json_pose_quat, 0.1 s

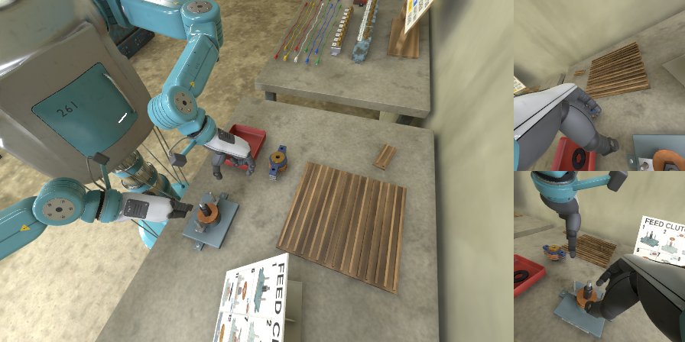R 461 -86 143, -6 49 -87, 99 15 2, 22, tips 15 21 124, 15 73 125, 7 44 75. L 544 45 155, -4 -14 -99, -76 -63 12, 41, tips 15 -6 125, 15 -81 126, 6 -43 75. Base. Camera 784 -185 638, -33 45 -83, 87 49 -9
{"right": {"position": [0.461, -0.086, 0.143], "rotation": [0.188, -0.628, -0.735, -0.172], "gripper": 0.022, "thumb": [0.015, 0.021, 0.124], "index": [0.015, 0.073, 0.125], "middle": [0.007, 0.044, 0.075]}, "left": {"position": [0.544, 0.045, 0.155], "rotation": [0.072, 0.904, -0.422, 0.010], "gripper": 0.041, "thumb": [0.015, -0.006, 0.125], "index": [0.015, -0.081, 0.126], "middle": [0.006, -0.043, 0.075]}, "base": [0.000, 0.000, 0.000]}

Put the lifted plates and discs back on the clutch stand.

{"right": {"position": [0.489, -0.037, 0.136], "rotation": [0.184, -0.629, -0.736, -0.171]}, "left": {"position": [0.552, 0.091, 0.144], "rotation": [0.093, 0.872, -0.478, 0.049], "gripper": 0.029, "thumb": [0.015, -0.016, 0.125], "index": [0.015, -0.075, 0.126]}}
